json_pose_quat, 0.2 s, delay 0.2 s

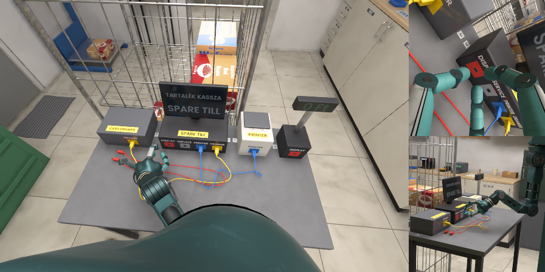R 389 308 103, 88 23 -42, 42 -79 45, 24, tips 0 -20 152, 18 10 152, -18 10 153. Base. Head 17 54. Camera 99 21 724, 56 17 -81, 29 -96 0
{"arm": {"position": [0.389, 0.308, 0.103], "rotation": [0.068, 0.780, 0.319, 0.534], "gripper": 0.024, "thumb": [0.000, -0.020, 0.152], "index": [0.018, 0.010, 0.152], "middle": [-0.018, 0.010, 0.153]}, "base": [0.000, 0.000, 0.000], "head": [0.299, 0.949]}

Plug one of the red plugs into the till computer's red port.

{"arm": {"position": [0.368, 0.383, 0.101], "rotation": [0.026, 0.739, 0.460, 0.491], "middle": [-0.018, 0.010, 0.152]}, "head": [0.300, 0.949]}
